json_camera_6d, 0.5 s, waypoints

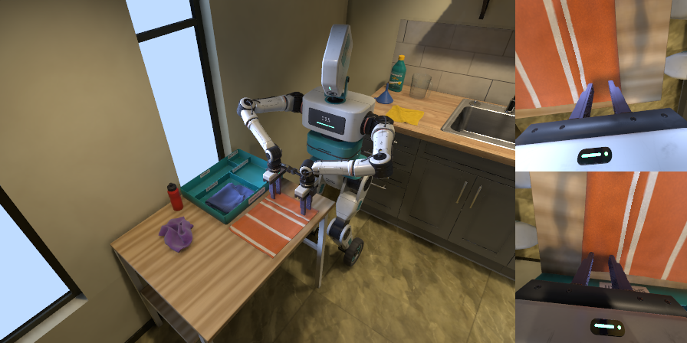R 95 118 1627, 7 78 62, -66 50 -56, 36. L 237 187 1524, 7 78 62, 66 -50 56, 36. Base. Camera 1132, -7 -78 -62
{"right": {"position": [0.095, 0.118, 1.627], "rotation": [0.749, 0.367, -0.552, -0.659, 0.500, -0.562], "gripper": 0.036}, "left": {"position": [0.237, 0.187, 1.524], "rotation": [-0.751, -0.368, 0.548, 0.657, -0.501, 0.563], "gripper": 0.036}, "base": [0.000, 0.000, 0.000]}

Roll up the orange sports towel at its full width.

{"right": {"position": [0.096, 0.122, 1.630], "rotation": [0.749, 0.366, -0.552, -0.659, 0.502, -0.561], "gripper": 0.036}, "left": {"position": [0.238, 0.192, 1.527], "rotation": [-0.751, -0.369, 0.547, 0.657, -0.501, 0.563], "gripper": 0.036}, "base": [0.000, 0.000, 0.000]}
